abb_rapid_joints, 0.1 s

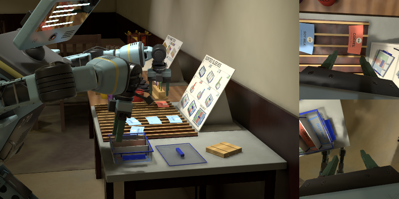R joints 144 30 -102 102 114 -93 48, 469 -138 136, -17 -9 -98, 35 -94 2, 68. L joints 123 75 -83 68 78 -96 91, 494 663 87, -2 17 -99, 99 14 0, 68. Torso joints 307. Base. Camera 807 -1562 625, -16 96 -25, 99 16 0
T_ROB_R: MoveAbsJ [143.8,30.4,-102.4,101.7,114.1,-93.0,48.2], vmax, fine, tool0;
T_ROB_R: g_MoveTo 68.3;
T_ROB_L: MoveAbsJ [123.0,74.5,-83.3,68.5,77.7,-95.9,90.8], vmax, fine, tool0;
T_ROB_L: g_MoveTo 68.3;
Set_torso [307.3];
Set_base [0.0,0.0,0.0];

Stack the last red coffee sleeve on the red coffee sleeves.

T_ROB_L: MoveAbsJ [122.7,70.8,-82.2,53.8,75.4,-94.6,85.8], vmax, fine, tool0;
Set_base [0.1,0.0,0.0];
